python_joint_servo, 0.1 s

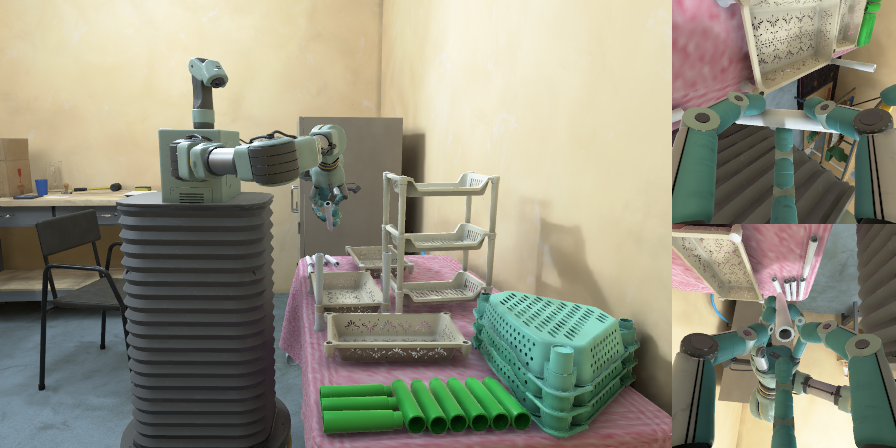R joints 91 52 -81 125 -87 65 75, 398 -63 289, 0 70 -71, -92 27 27, 35, tips 0 -25 146, 22 13 147, -22 13 146. L joints 76 43 -75 125 -105 66 1, 400 15 219, 0 -70 -72, 50 -62 60, 32, tips 0 29 147, 27 -12 147, -11 -6 145. Torso joints 312. Base. Camera 410 -1449 459, 1 98 -17, 100 -1 1
right.servo_j([1.596, 0.902, -1.410, 2.187, -1.525, 1.127, 1.318])
right.gripper.move(0.035)
right.move_thumb(0.000, -0.025, 0.146)
right.move_index(0.022, 0.013, 0.147)
right.move_middle(-0.022, 0.013, 0.146)
left.servo_j([1.330, 0.751, -1.316, 2.184, -1.840, 1.155, 0.012])
left.gripper.move(0.032)
left.move_thumb(0.000, 0.029, 0.147)
left.move_index(0.027, -0.012, 0.147)
left.move_middle(-0.011, -0.006, 0.145)
torso.move(0.312)
base.move(0.000, 0.000, 0.000)

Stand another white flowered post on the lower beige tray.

right.servo_j([1.595, 0.896, -1.428, 2.237, -1.618, 1.084, 1.428])
right.move_index(0.022, 0.013, 0.146)
left.gripper.move(0.017)
left.move_thumb(0.000, 0.028, 0.147)
left.move_index(0.024, -0.014, 0.146)
left.move_middle(-0.002, 0.000, 0.140)
